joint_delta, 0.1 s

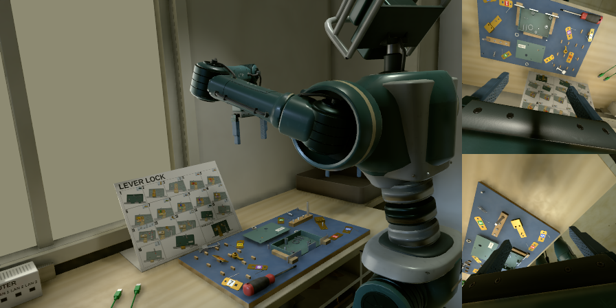R joints 36 71 -39 115 -96 93 -101, 368 -329 197, -6 14 -99, -67 -74 -6, 110. L joints 111 18 -97 82 -70 93 -116, 479 42 384, 0 0 -100, 0 100 0, 110. Torso joints 487. Base. Camera -350 806 550, 76 -62 -19, -64 -77 -7

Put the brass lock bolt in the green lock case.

R569427399499439502567500 B500500500
